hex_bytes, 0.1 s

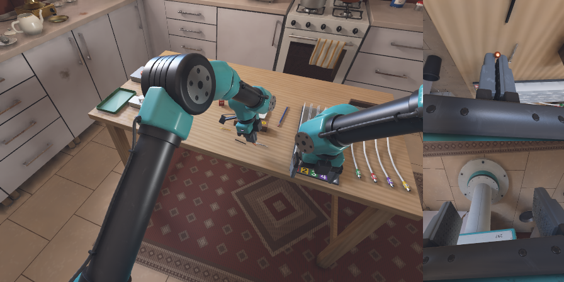R 290 538 386, 0 100 0, 98 0 -18, 94. L 158 639 627, 28 96 -5, 51 -10 85, 3. Camera 702, 0 72 69, 100 0 0

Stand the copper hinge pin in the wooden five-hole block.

80080180080080080000085A85E7D97CD947916FFF
